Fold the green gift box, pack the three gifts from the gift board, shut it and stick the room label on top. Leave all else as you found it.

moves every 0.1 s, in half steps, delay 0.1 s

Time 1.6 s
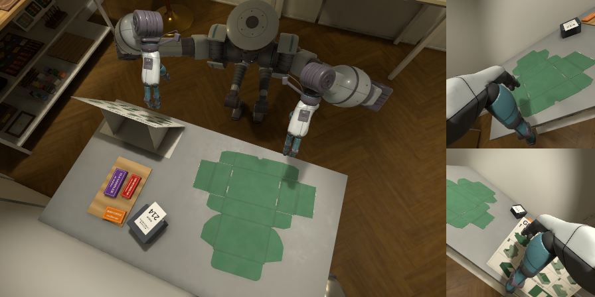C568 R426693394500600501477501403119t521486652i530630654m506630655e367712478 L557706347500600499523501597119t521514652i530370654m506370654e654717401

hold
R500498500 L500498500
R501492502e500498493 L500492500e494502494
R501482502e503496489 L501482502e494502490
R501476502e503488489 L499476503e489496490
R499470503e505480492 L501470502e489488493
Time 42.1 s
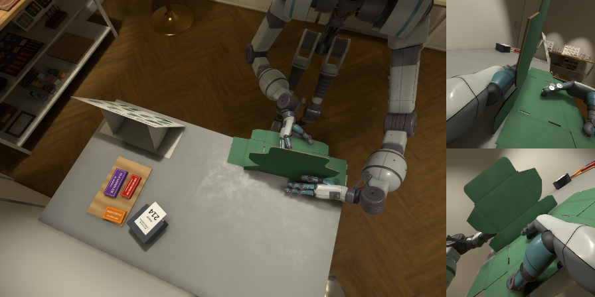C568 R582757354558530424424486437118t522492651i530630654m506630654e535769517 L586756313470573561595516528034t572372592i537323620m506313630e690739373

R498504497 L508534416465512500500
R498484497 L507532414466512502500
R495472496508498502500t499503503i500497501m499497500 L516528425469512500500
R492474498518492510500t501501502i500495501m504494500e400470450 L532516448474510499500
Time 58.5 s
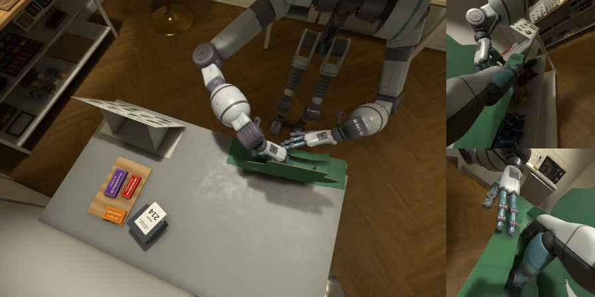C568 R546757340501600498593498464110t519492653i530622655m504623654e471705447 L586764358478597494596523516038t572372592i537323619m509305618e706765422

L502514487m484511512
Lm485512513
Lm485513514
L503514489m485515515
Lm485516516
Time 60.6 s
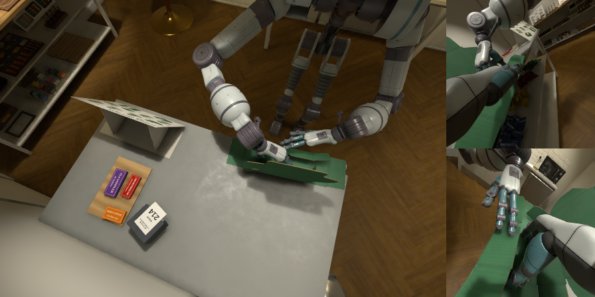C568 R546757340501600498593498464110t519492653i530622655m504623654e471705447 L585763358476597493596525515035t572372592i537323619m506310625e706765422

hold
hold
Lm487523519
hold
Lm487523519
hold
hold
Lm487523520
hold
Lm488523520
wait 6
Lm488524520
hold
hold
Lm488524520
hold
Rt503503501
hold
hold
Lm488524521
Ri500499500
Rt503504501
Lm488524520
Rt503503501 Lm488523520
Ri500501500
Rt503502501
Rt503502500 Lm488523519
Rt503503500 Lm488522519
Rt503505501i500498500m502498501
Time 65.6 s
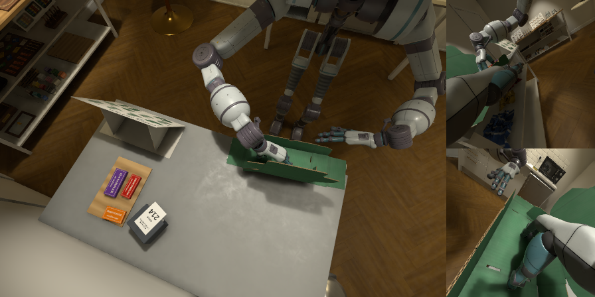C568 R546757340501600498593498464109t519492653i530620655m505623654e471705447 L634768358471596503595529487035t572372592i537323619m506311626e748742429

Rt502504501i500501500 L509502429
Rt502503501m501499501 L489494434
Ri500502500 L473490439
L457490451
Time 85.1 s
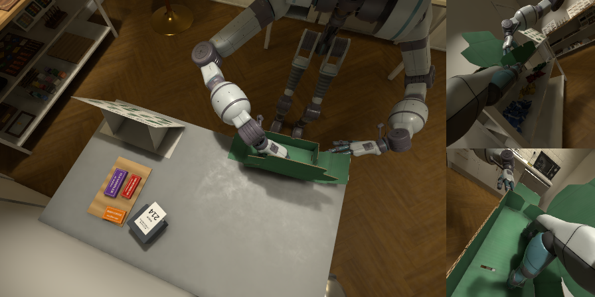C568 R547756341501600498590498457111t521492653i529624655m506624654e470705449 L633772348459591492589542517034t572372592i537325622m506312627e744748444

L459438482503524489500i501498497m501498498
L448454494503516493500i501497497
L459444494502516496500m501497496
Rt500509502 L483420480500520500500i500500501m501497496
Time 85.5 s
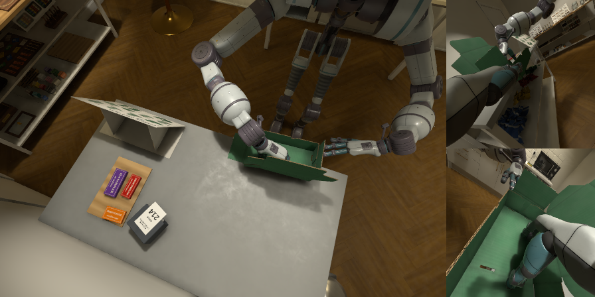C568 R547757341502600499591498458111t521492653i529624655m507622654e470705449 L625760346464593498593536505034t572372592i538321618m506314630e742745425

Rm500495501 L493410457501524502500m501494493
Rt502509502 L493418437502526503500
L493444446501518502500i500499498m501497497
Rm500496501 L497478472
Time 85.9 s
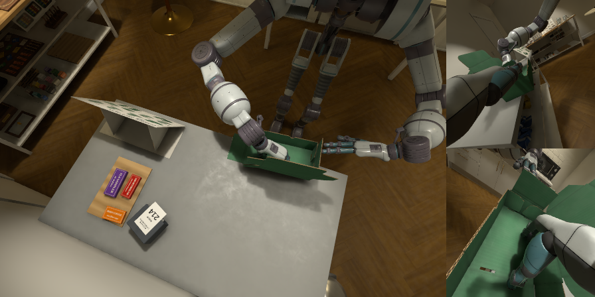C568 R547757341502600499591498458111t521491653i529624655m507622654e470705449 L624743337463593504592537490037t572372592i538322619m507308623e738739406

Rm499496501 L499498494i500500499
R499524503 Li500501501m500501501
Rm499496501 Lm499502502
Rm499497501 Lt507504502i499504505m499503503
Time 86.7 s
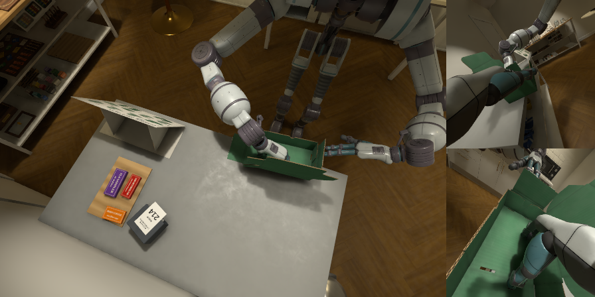C568 R547757341501600499591498458111t520491653i529624655m506622654e470705449 L624742337463593504592537490067t595433632i532350644m506342648e738739406

Rt503510502 Lt433577521i498520509m500521506
Rm499498502 Lt453537503m500513502
Lt482518496m500510500
Rt504510502m498498501 Lt490508497m500510500
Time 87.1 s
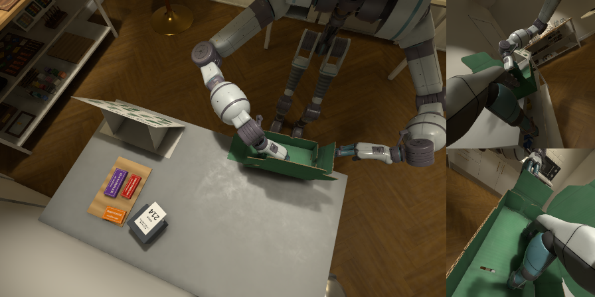C568 R546756341502600498591498458111t521492653i529624655m506623655e470705449 L624742337463593504592537490118t527508654i530370653m506370655e738739406

Rt504510503
Lm500501500
Rt504511503 Lt499501500m500499500
Lm500498500
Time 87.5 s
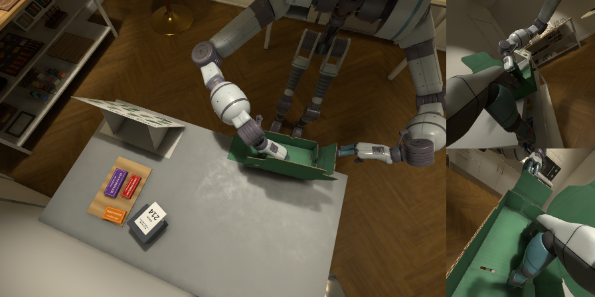C568 R546756341502600498591498458110t521492653i529624655m506622655e470705449 L624742337463593504592537490119t521514652i530370653m506375654e738739406

Rm499499501 Lm500497500
Lm500496500
Rt504510502 L494500494501502502500t500498501i500507502m500503500
L482492490502506503500t500494502i500511502m500508500
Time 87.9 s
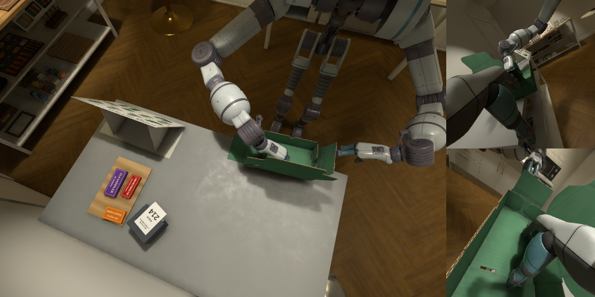C568 R546756341502600499591498458110t521493654i529624655m506623655e470705449 L623742336463593504592538489119t521514652i530372654m506373655e737739405

R500524500 L468484486502508503500t500491501i500512501m500510500
Rt504509502 L463480485500510504500t500490501i500511500m500510500
L464478487500510504500t500490500i500510500m500510500
L464480487502510503500t500490500i500510500m500510500
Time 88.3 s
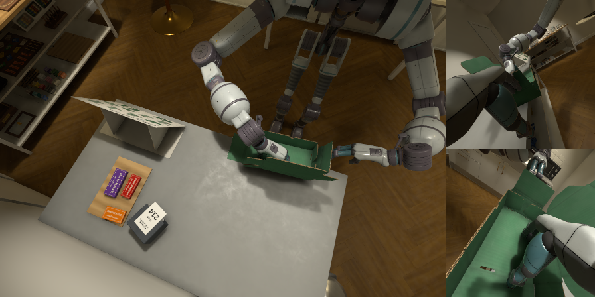C568 R546756341502600499591498458110t521493654i529624655m506623655e470705449 L616738334460591507590540483093t522501654i530388655m506388655e730740399

Rt504508501 L464478487502510503500t500490500i500510500m500510500
Rm498499500 L463478485501510506500t500490500i500510500m500510500
L464482487501510506500t500490500i500510500m500510500
L471494494503506510500t500490500i500511500m500510500
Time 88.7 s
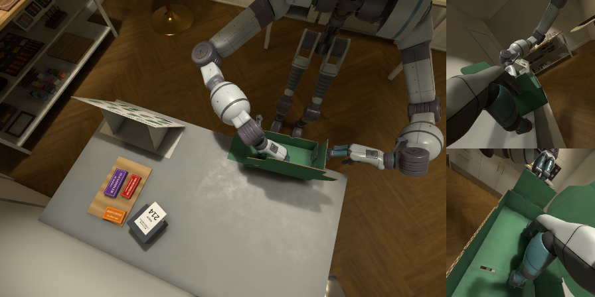C568 R546756341501600499591498459111t521492653i529624655m506623654e470705449 L609733332458590511587544477067t522488654i530401655m506402655e723740391

L475502501504500514500t500491500i500505500m500505500
Rm498499501 L479508503504498514500t500490500i500504500m500504500
L478508502504500514500t500498499i500505499
Rt505509502m499499502 L476510503504500514500t500490498i500510498m500505499
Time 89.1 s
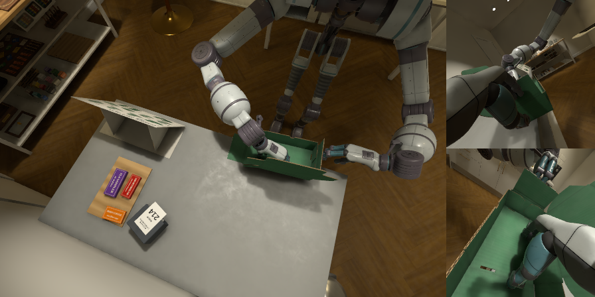C568 R546757341501600499591498459110t521492653i529624655m505623654e470705449 L604733333449585514582553478048t522478653i530409655m506409654e718745394

L476510503504500514500t501482496i500514497m500507498
L476510503504500514500t500499500i500496500m500498500
L476512503504500514500i500491502
L476512503504500514500m500493502
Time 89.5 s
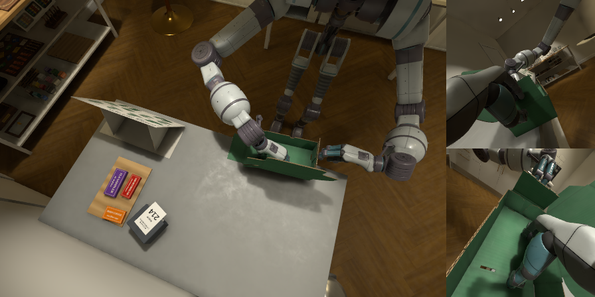C568 R546756341502600499591498459110t521492653i529624655m506623655e470705449 L599734335440579516576562479040t522472652i530412654m506411654e714750398

L478512502504500514500
L476514503504500514500
L477516504505500513500i500495500m500499500
Rt505509503 L479516503505500513500
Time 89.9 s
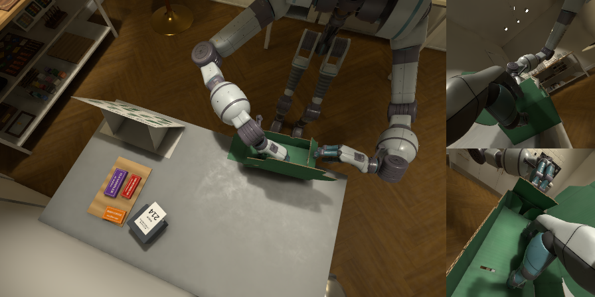C568 R546756341502600499591498459110t521492653i529624655m506623655e470705449 L594736336432571519569570481045t521476653i530411654m506408655e709754402

Rt505510503m498500501 L480516502i500495500
L484510500497500490500i500496501
L487504501493500476500i500499501
L490500499492500470500i500502500
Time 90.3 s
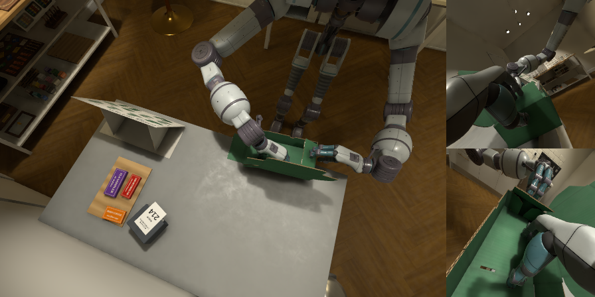C568 R546756341502600499591498459109t522493654i529624655m506623655e470705449 L591737337436574517572567480048t522476653i530406655m506409654e708754400

L490502499494500471500m499499501
Rt504508501 L490502499494500474500
L490504499494500474500i500501500
Rt504507501m499500500 L490502499494500474500
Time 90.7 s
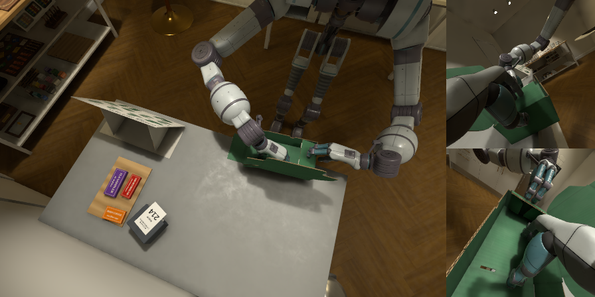C568 R546756341502600499591498459110t521493653i529624655m506623655e470705449 L590737337452586513583550477046t522476653i530408655m505409654e711747392

L490504499494500474500m500498501
L490504499494500474500
L490502499494500478500
L493504497497500488500
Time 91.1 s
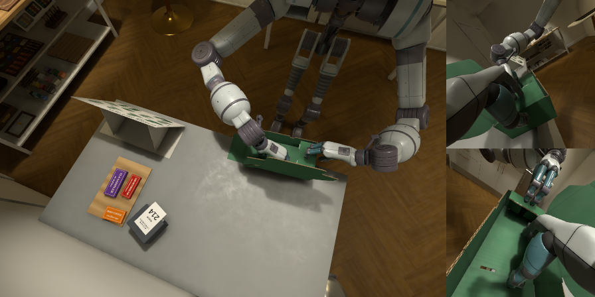C568 R546756341501600499591498458110t521493653i529624655m506623654e470705449 L590737337468594508591533475046t522476653i530409655m505409654e710742384

L496506498
Lm500497502
hold
L498508497m501497502
L496516498
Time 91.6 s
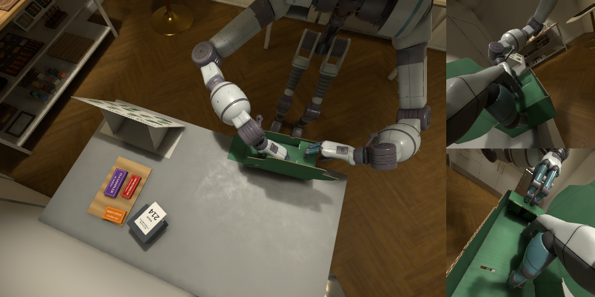C568 R546756341501600499591498458110t521493653i529624655m506623654e470705449 L589737337469595508591532475046t522476653i530409655m506410655e710741384

Rm499500502 L496524498
L497528499504500507500m500496501
L499528498505500516500
L501532497507500519500
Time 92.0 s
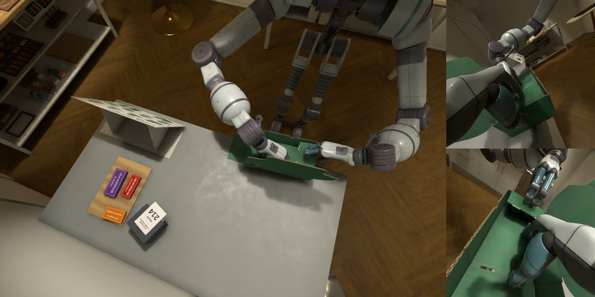C568 R546756341502600499591498458110t521493653i529624655m506623655e470705449 L589739337465593509590536476046t522476653i530409655m506409654e711744387

Rt505508502 L500534496505500513500t500498501i500503500m500501501
L492536495502502496500t500496501i500501500m500499501
Rt505509502 L487540494498502480500t500496500
R502524499m499500500 L487542494494500471500t500495500
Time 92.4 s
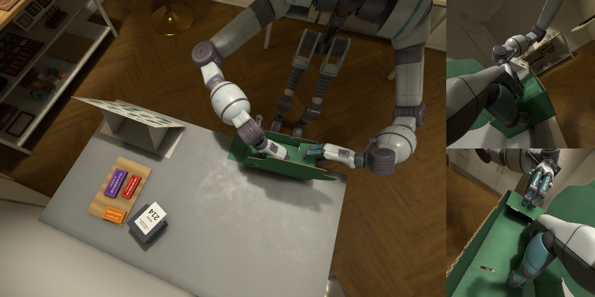C568 R546756342502600498591498458110t521493653i529624655m506623655e470705449 L589743337459591511587542476046t522473654i530409655m506405655e710745389

L491544496493500469500t500498500m500501500
L493528497493500472500t500494499i500504499m500502499
L495526499494500474500
L496526498495500475500
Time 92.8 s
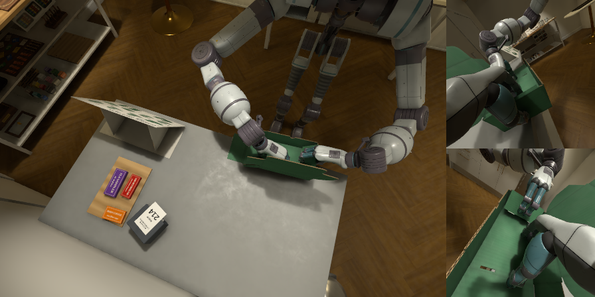C568 R546756341501600499591498458110t521493653i529624655m506623654e470705449 L588749337478597506594523474043t522471653i530409654m506407654e708741383

Rt505509502 L498528497494500478500
L501528497495500480500
L504526495497500483500
L506524494497500488500
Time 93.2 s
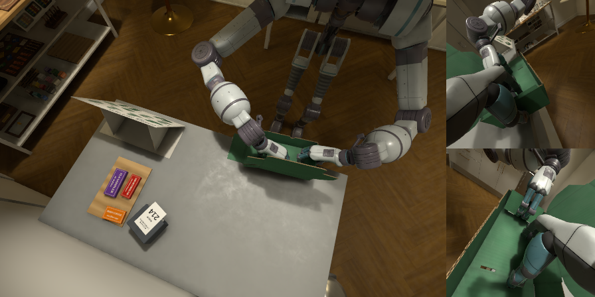C568 R546756342501600499591498458110t521493653i529624655m506624654e470705448 L588751337491600502596509474043t521470653i530407654m506406654e706739379

L509526495499500491500
Rm499499501 L510526494
L510526494500500493500
hold
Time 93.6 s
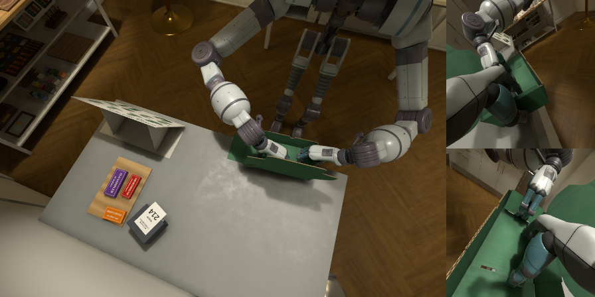C568 R546756342501600499591499458109t521494654i529624655m506624654e470705448 L589751337493600501596507474043t521469653i530406654m506405654e706738378

L509526495500500496500
Rm499498501 L509526495501500497500
L510524494503500501500
L512522493505502509500
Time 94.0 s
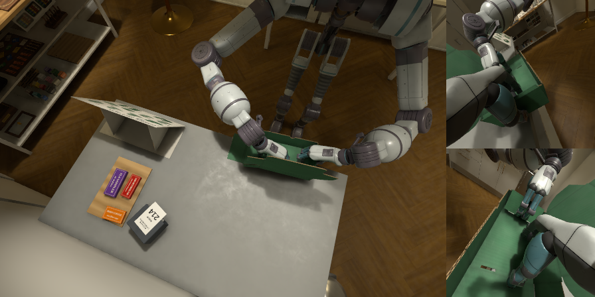C568 R546756342501600499591499458109t521494654i529624655m506624654e470705448 L589751337492600502596508474043t521468653i530406654m506404654e707739380

Rt506507501 L514520492507502519500i500507500
L514518492507500524500
L515514494507498524500
Rt505508502 L513512495507500524500
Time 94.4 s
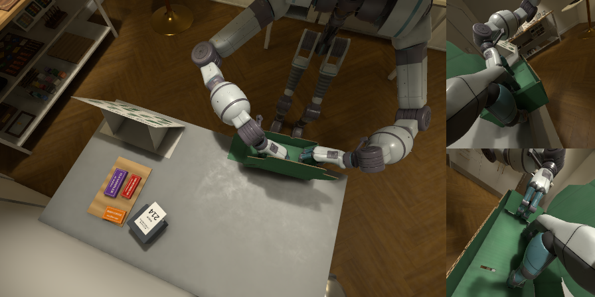C568 R546756341501600499591498459110t522493653i529624655m506624654e470705448 L590752336476597506593525474043t522467653i530404654m506403655e711743387

L510510494508500525500
Rt504508502m499497501 L509506495507500524500t500498499
Rt504509502 L509504495505500520500t500497499i500508499
Rt503508502 L506502494503500512500t501496499i500509499m500504499
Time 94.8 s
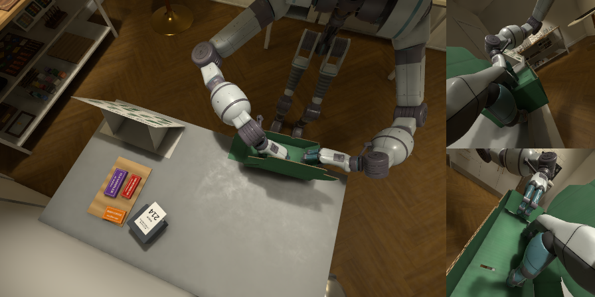C568 R547756341501600499591499459109t523494654i529624655m506624654e470705448 L591752336460591511588542476042t521467652i530405655m506404655e712748393

Lt501495499m500504499
Lt501495499i500510499
Rm499496501 Lt501494499m500504499
Rt502507501 L502500496501500502500t501493499i500510498
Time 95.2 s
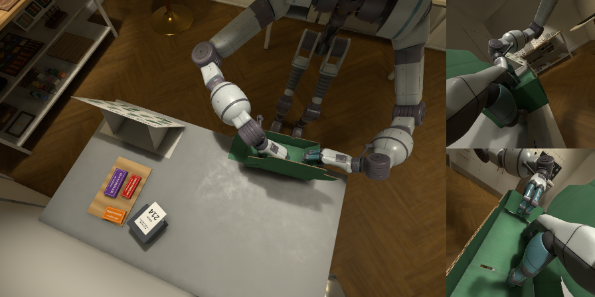C568 R547756341501600499591499459109t523495654i529624655m506624654e470705448 L591752336457589512586545476040t522467652i530406655m506405654e712748394

R498526501t502506501 L501494497501500506500t501491498i499511498m500505499
R498528501 L501486497502500508500t501490498i499512498
Rt501506501m499495501 L500480496503500510500t501488497
Rt501506501 L498478497503500510500t501486497i500510498m500504499
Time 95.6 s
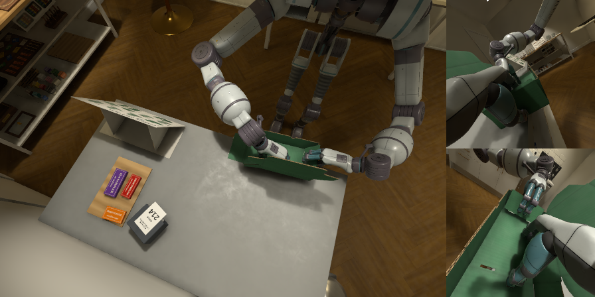C568 R547756341501600499591499458109t523494654i529624655m506624654e470705448 L591750336454588513585548477036t522467652i529411654m506409654e712749395

R498528501t501506501 L496482498503502510500t501485496i500509498m500504499
Rt501506501m499496502 L496480498503502510500t501484497i500507499
L498480497503500510500t502483496m500503500
L501480497503500510500t501484496
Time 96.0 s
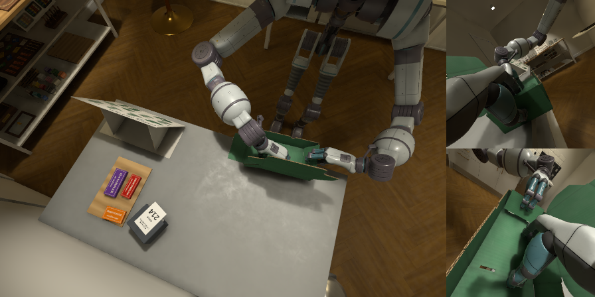C568 R547756341501600499591498458110t522493653i529624655m506623654e470705449 L591746336448584515581554477030t522465652i529417654m506413653e712749395

L501482497503500510500t501489498i500501500m500500501
Rt501507501 L501482497503502510500t500496500i500498501m500498501
L501484497503502510500t500499500m500497501
Rt500507502 L498488497500500504500
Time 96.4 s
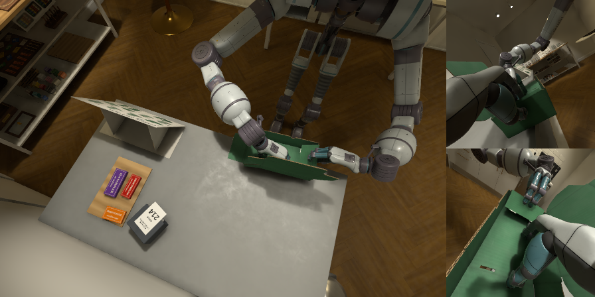C568 R547756341502600499591498458110t522493653i529624655m506623655e470705449 L592741336443581516578559478028t522463653i529416654m506413654e711750396

Rt500508502 L495506499496500486500t500495499i500503500m500502500
Rm499496501 L490520499493500472500t500496499i500504499
L488530500491500466500
Rm499496500 L487536501492500463500
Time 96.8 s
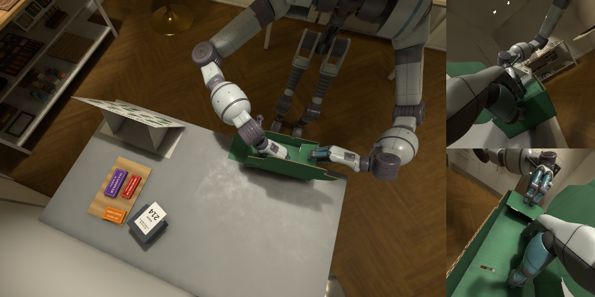C568 R547756341502600499591498458109t522493654i529624655m506623655e470705449 L592742336453587513584549476025t521461652i529417654m506414654e713745391

L487538501491500461500
L486540499489502462500t501498500
Rt501507501 L487544498489502462500t501497500i500504500
L490542499492500470500t501495499i500506499
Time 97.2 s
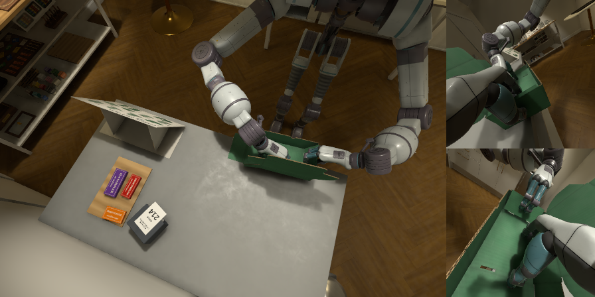C568 R547756342501600499591499458110t521494654i529624655m505624654e470705448 L591749336478597506594523473028t521463652i529415654m506414654e710739382

L498532497499498491500
Rt501506501 L506524494504500511500t501491498i500508498m500503499
L509520495507500519500
Rm500495502 L508518493508500521500t501490498i500510498
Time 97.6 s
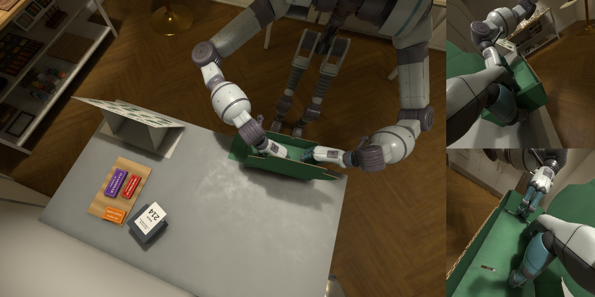C568 R547756342501600499591499458110t521494653i529624655m505624654e470705448 L591751336480598505594521473030t521463652i530413654m506412654e711741384

Rt502507502m500495502 L506516494508500521500
L506514494506500522500t501490498i500512498m500506499
Rt502508502 L506512494507500524500
L506512494506500522500t501489497i500514497m500507498
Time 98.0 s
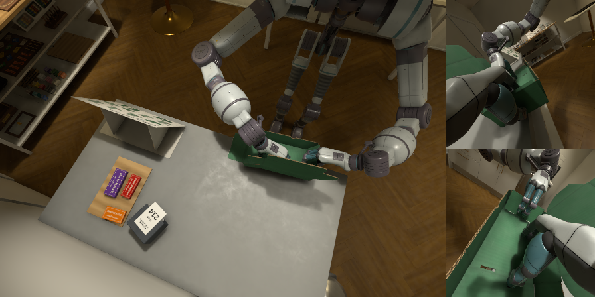C568 R547756341501600499591498458109t522494654i529624655m506624654e470705449 L591751336465593510590536474029t521461652i530412655m506411655e713745390

hold
Rt501507501 Lt502489497i500516496m500508497
hold
Rt501506501m500495501 Lt502488497i499517496m500509497
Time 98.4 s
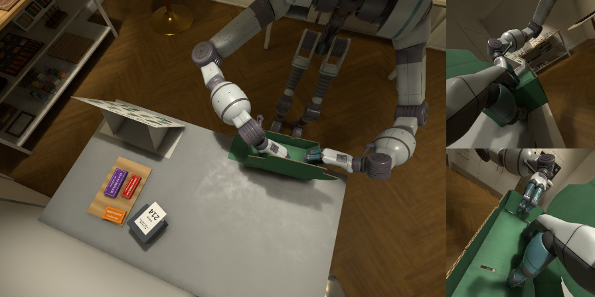C568 R547756341501600499591498458110t522493653i529624655m506624655e470705449 L592751336459590511587543475027t521460651i530412655m506412655e714746392

hold
Lt502486496i499518495
Rt501506501
Lt502484496i500519495m500510497
Rm500495501
Lt503483495i500520494
L498508497502500499500t502489497i500513497m500507498
Rt501507501 L493510497498500485500t500497499i500503499m500502499
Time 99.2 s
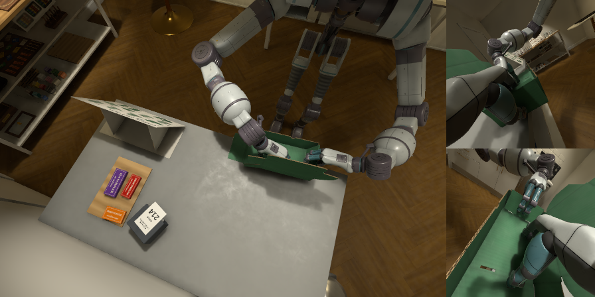C568 R547756341501600499591498458110t522493653i529624655m506623654e470705449 L592752336459591511587542475026t521459651i530413655m505412655e714746392

Rt501508502 L490512499493500472500t500501500i500499500m500499500
L490514499491500466500
L490516499492500463500t500501500i500499500m500499500
L490516499491500461500
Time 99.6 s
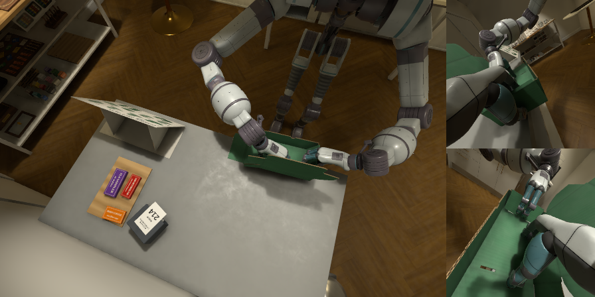C568 R547756341501600499591498458110t522493654i529624655m506624654e470705449 L591752336478597506594523473032t521462652i530409655m505409655e712740383

L492514498491500466500t500501500i499500500m500499500
Rm500494501 L498512497495500480500t500501500i500501500
Li500502500m500501500
hold
